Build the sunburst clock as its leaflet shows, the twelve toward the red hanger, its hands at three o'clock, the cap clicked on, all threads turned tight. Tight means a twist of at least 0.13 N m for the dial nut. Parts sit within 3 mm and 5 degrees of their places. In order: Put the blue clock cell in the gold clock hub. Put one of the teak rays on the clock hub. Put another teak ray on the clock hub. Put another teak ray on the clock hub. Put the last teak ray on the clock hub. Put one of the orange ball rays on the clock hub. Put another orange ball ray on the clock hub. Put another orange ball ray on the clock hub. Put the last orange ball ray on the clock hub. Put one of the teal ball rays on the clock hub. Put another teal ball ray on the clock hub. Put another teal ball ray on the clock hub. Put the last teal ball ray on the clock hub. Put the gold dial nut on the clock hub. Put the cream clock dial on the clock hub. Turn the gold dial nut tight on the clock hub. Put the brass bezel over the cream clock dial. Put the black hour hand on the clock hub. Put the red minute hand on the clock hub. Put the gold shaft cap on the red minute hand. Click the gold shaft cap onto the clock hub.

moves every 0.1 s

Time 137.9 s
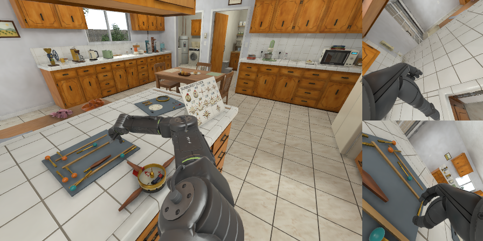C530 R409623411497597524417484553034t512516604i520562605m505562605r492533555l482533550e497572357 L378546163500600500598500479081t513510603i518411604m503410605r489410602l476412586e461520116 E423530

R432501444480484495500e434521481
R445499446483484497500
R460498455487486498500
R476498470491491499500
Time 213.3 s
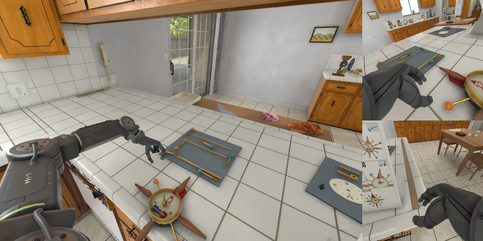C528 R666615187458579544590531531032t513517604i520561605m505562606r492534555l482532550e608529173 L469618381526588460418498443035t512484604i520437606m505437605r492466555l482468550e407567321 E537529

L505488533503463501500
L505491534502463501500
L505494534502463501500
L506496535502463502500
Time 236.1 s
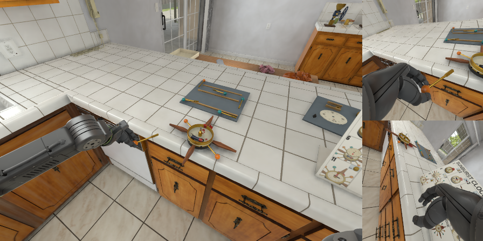C542 R657600255500600500474500597032t513517604i520561605m505562606r492534555l482532550e608510233 L453609342546588506534489407015t511477604i520451605m506448605r492466549l483468546e385576265 E486542

hold
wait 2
L499499499 B499498500
B498490500
B495480501
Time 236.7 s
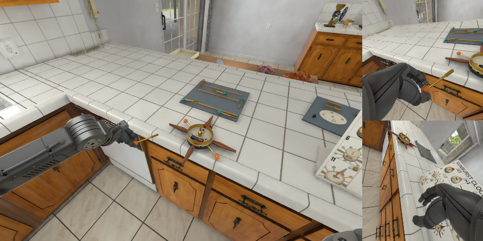C542 R657599255500600500474500597032t513517604i520561605m505562606r492534555l482532550e610510234 L453609342547588506534488407015t511477604i520451605m506448605r492466549l483468546e387576265 E486542

R504501499 B493470501
B491460501
B489452502
B487447502
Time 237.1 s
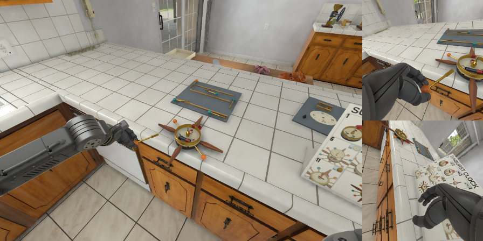C542 R657599255500600500474500597032t513517604i520561605m505562606r492534555l482532550e609511234 L453608342546588506534489407015t511477604i520451605m506448605r492466549l483468546e386576265 E486542

B486444502
B486442502
B486442502
B487444502
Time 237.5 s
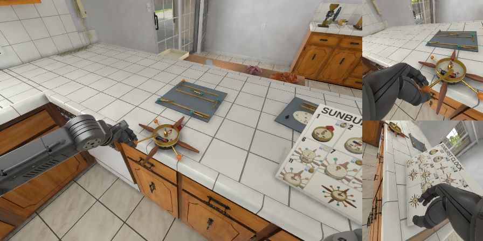C542 R657599255500600500474500597032t513517604i520561605m505562606r492534555l482532550e608510234 L453608342546588506534489407015t511477604i520451605m506448605r492466549l483468546e385576265 E486542

B488448502
B489454502
B490462501
B493471501
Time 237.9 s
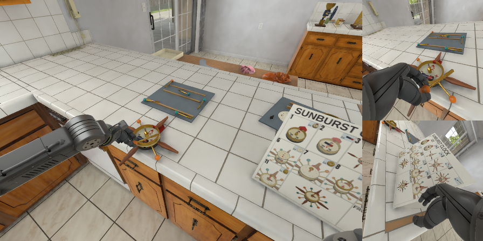C542 R656600255500600500474500597032t513517604i520561605m505562606r492534555l482532550e606510233 L452608342546589506534489407015t511477604i520451605m506448605r492466549l483468546e384576264 E486542

B496481501
L497500499 B498492501
hold
hold
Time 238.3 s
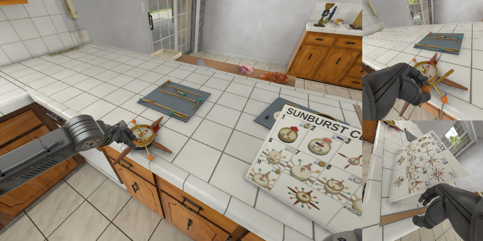C542 R656599255500600500474500597032t513517604i520561605m505562606r492534555l482532550e607510233 L452608341546589506534489407015t511477604i520451605m506448605r492466549l483468546e384576264 E486542

hold
hold
hold
hold
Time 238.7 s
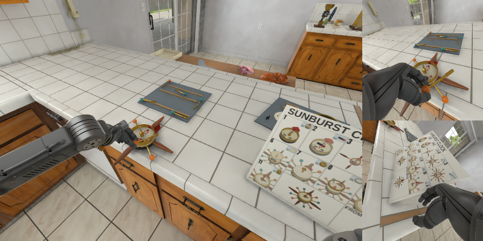C542 R657600255500600500474500597032t513517604i520561605m505562606r492534555l482532550e608510234 L453608342546589506534489407015t511477604i520451605m506448605r492466549l483468546e385576265 E486542

hold
hold
L512502505500502500500
L529506513500504501500
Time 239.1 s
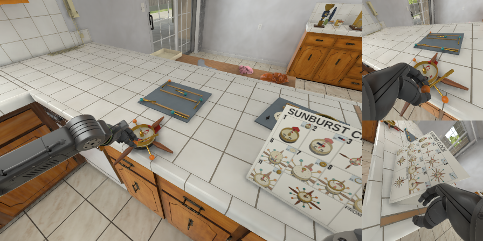C542 R657599255500600500474500597032t513517604i520561605m505562606r492534555l482532550e608510234 L454609342546588506534489407015t511477604i520451605m506448605r492466549l483468546e386577265 E486542

L548510523500507501500
L562513530500508502500
L570514534500509502500e557505546
L573515535500510502500
